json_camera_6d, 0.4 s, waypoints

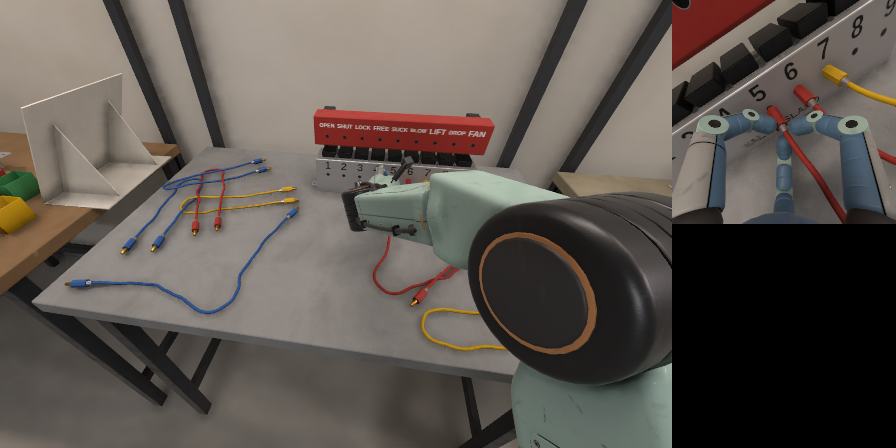R 149 -94 721, 39 -25 89, 40 91 9, 16, tips 0 -18 134, 13 8 132, -12 7 133. Base. Camera 1318, 0 -75 -66
{"arm": {"position": [0.149, -0.094, 0.721], "rotation": [0.832, -0.321, -0.453, 0.400, 0.913, 0.087], "gripper": 0.016, "thumb": [0.000, -0.018, 0.134], "index": [0.013, 0.008, 0.132], "middle": [-0.012, 0.007, 0.133]}, "base": [0.000, 0.000, 0.000]}

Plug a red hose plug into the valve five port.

{"arm": {"position": [0.149, -0.102, 0.725], "rotation": [0.831, -0.321, -0.454, 0.398, 0.913, 0.084], "gripper": 0.000, "thumb": [0.000, -0.019, 0.132], "index": [0.007, 0.004, 0.132], "middle": [-0.005, 0.003, 0.133]}, "base": [0.000, 0.000, 0.000]}
